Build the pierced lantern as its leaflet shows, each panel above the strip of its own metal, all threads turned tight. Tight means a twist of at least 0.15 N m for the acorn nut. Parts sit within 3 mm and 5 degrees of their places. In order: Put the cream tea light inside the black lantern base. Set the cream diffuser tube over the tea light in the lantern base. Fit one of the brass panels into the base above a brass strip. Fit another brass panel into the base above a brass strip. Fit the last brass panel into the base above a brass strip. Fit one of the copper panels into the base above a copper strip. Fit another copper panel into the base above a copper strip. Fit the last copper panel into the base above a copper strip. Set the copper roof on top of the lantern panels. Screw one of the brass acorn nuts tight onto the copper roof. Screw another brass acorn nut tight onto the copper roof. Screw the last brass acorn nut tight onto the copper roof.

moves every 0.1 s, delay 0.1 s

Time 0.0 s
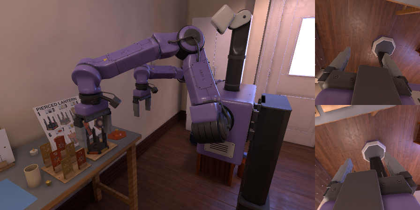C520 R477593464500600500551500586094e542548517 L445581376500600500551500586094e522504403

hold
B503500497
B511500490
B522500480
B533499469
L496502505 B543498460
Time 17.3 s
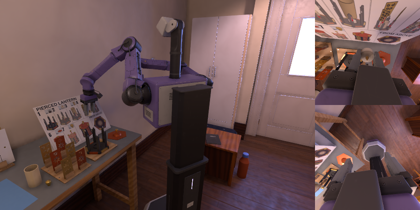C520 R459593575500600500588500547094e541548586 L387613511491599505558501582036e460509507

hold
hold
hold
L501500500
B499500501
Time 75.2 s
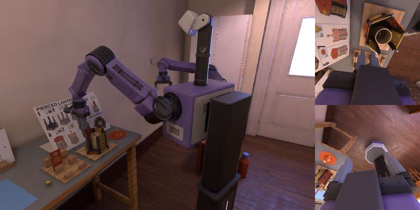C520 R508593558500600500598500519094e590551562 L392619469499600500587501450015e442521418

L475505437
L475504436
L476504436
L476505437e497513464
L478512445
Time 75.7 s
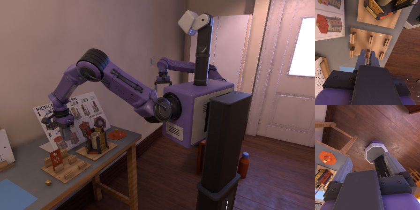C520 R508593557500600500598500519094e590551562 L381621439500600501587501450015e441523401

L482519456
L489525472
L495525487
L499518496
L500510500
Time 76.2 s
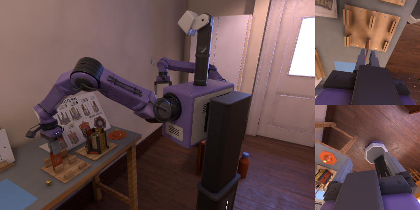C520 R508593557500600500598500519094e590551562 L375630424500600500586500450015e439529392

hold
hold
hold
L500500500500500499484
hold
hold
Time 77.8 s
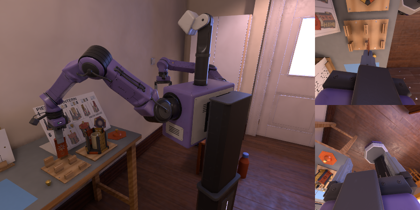C520 R508593557500600500598500519094e590551562 L380618430500600500574500432001e445520397

L531482532500525499500
L531482532500525499500
L531482533500525499500
L530482533500524500500
L530482533500524500500
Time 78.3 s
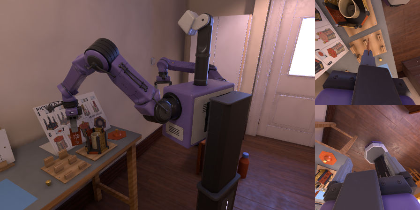C520 R508593557500600500598500519094e590551562 L394609446500600500541500409001e450514398

L530484532500524500500
L528487529500523499500
L523492524500521499500
L516502516500517499500
L508509509501512500500
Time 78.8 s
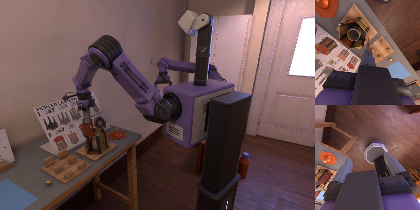C520 R508593557500600500598500519094e590551562 L405604458500600499508499400001e453512400

L503510503501507500500
hold
hold
hold
L500500500
hold
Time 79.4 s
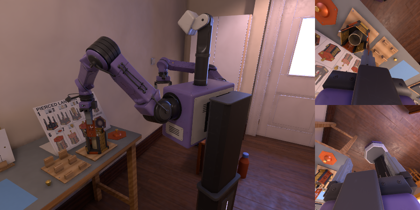C520 R508593557500600500598500519094e590551562 L407607460500600500500500400001e451513400

hold
L500500500
L501501501
L501502504
L500504505
L500506504
L500514502
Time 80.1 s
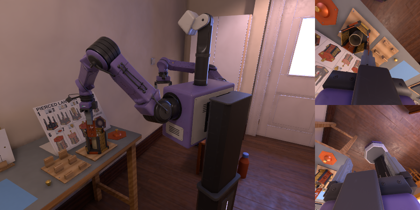C520 R508593557500600500598500519094e590551562 L407607460500600500500500400001e451514401

L500524500
L500536499
L500544499
L500545500
L500540500
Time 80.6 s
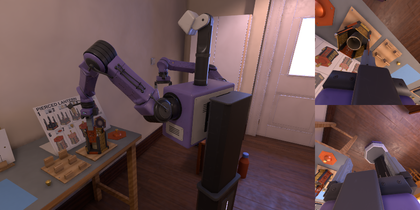C520 R508593557500600500598500519094e590551562 L407617461500600500500500400001e446517404

L500531500
L500520500
L500511500
L500505500
hold
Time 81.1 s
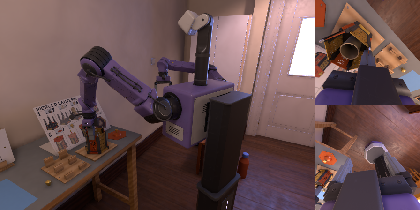C520 R508593557500600500598500519094e590551562 L407632461500600500500500400001e442521409

hold
hold
L500500500
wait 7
L500500500500500500520
hold
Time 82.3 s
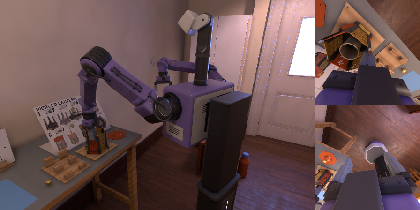C520 R508593557500600500598500519094e590551562 L407632461500600500500500400001e442521409

hold
hold
L500497500
L500488500
L501477502500497500500
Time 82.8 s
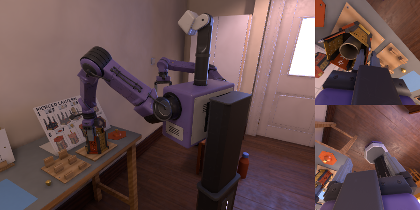C520 R508593557500600500598500519094e590551562 L407632461500600500500500400020e442521409

L505467509500490500500
L509465521500483500500
L515475538500479500500
L521489553499477500500
L524499562499476500500
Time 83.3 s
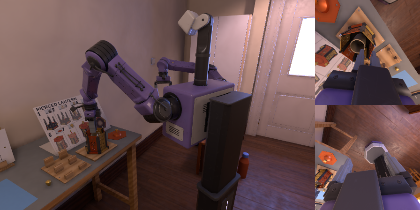C520 R508593557500600500598500519094e590551562 L409620467500600500516500401020e447515411

L526503566500476500500
L526504567501476500500
L527505565501476500500
L526509562501476500500
L523514557501476500500
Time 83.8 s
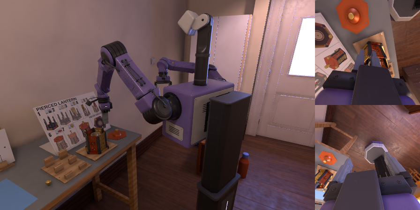C520 R508593558500600500598500519094e590551562 L419620494500600499549499413020e453516436

L520523549501476500500
L516531540501476500500
L511539529501477500500
L507542520501479500500
L503539511501483500500
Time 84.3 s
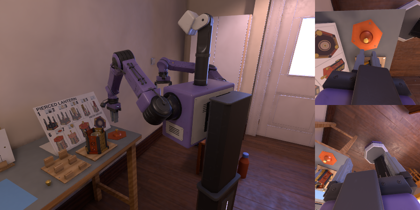C520 R508593558500600500598500519094e590551562 L427630515500600499576499436020e458525456

L501531506501488500500
L500519502501493500500
L500509500
hold
hold
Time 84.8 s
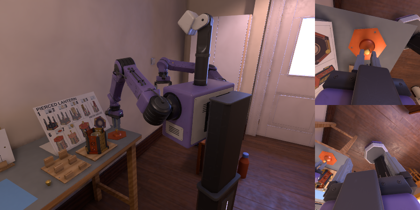C520 R508593558500600500598500519094e590551562 L427642518501600500587499450020e458533462

hold
L499500500500500500515
hold
hold
hold
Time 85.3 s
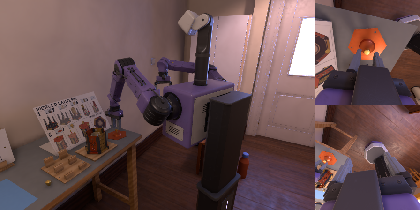C520 R508593558500600500598500519094e590551562 L427643518501600500587500450035e458533462

hold
L500505499
L499512499500500501500
L499517499
L499517500
L500513500
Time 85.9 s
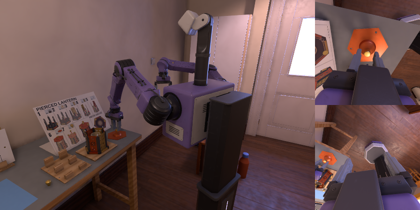C520 R508593557500600500598500519094e590551562 L427647518500600500587500450035e457535463

hold
hold
hold
L500499500500500500473
hold
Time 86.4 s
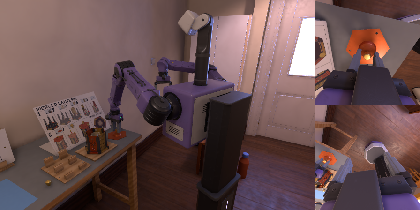C520 R508593557500600500598500519094e590551562 L427649518500600500587500450031e457537464

L500500500
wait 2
L500493500
L500482500500499500500
L500465500500497500500
L500449499500495500500
L499438497500494500500
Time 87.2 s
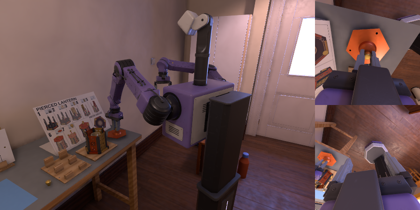C520 R507593558500600500598500519094e590551562 L427645518500600500587500451019e458534462

L497433492500494500500
L492437482500493500500
L485444470500492500500
L479457458500492500500
L475470448500492499500
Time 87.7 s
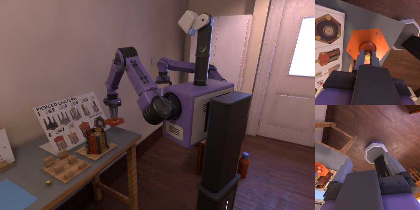C520 R508593558500600500598500519094e590551562 L425619513499600500591501460019e462519452

L472482442499493499500
L471491439499493500500
L471495440499493500500e495488467
L472497442500494500500
L477501451500495500500
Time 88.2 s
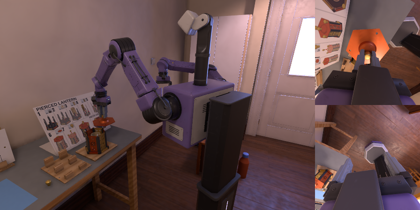C520 R508593557500600500598500519094e590551562 L415611492500600500595500469019e460510436

L483506461499496500500
L489510475499496500500
L494510488
L498507496
L500504499
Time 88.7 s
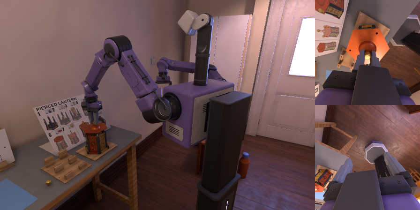C520 R508593557500600500598500519094e590551562 L407613474500600500597500476019e457510428

hold
hold
hold
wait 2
L500500500
L501501500
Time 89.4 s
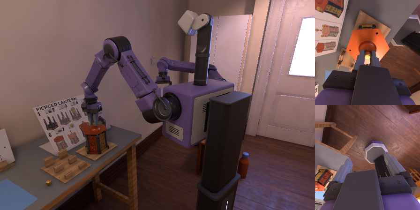C520 R508593557500600500598500519094e590551562 L407615474500600500597500476019e457510429

L501503499
L501504499
L500505500
L500505500
L500505500
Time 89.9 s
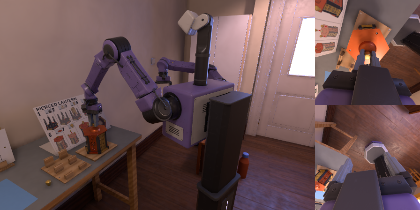C520 R508593557500600500598500519094e590551562 L407617473500600500597500476019e456511429

L501506500
L501505500
hold
hold
L500499500
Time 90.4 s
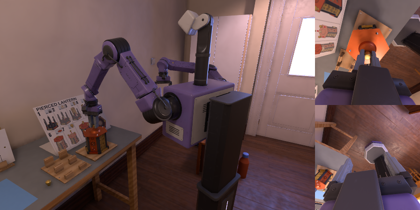C520 R508593557500600500598500519094e590551562 L407619474500600500597500476019e455511430

hold
hold
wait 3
L501500500500500500517
hold
hold
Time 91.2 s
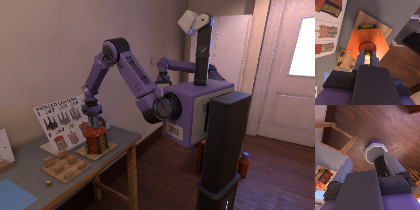C520 R508593557500600500598500519094e590551562 L407619474500600500597500476021e455511430

hold
L500500500500496500500
L500500499500477500500
L500500499500455500500
L500500500500438500500
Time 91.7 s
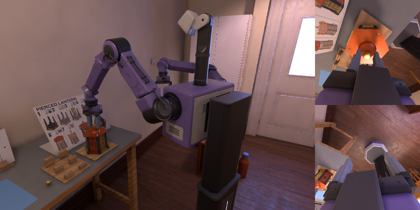C520 R508593557500600500598500519094e590551562 L407619473500600500599500490036e456511431

L501500501500432501500
L500499501500430501500
L500498500500434500500
L500488499500452500500
L499478498500472500500
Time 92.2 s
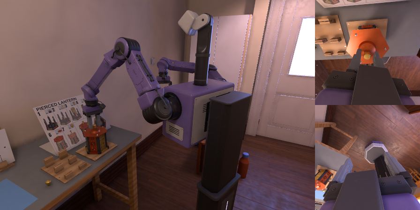C520 R508593558500600500598500519094e590551562 L407619474500600500570501571036e464511442

L497472493500482500500
L493475486500482500500
L488490474500478500500
L482506463500476500500
L478519455500476500500
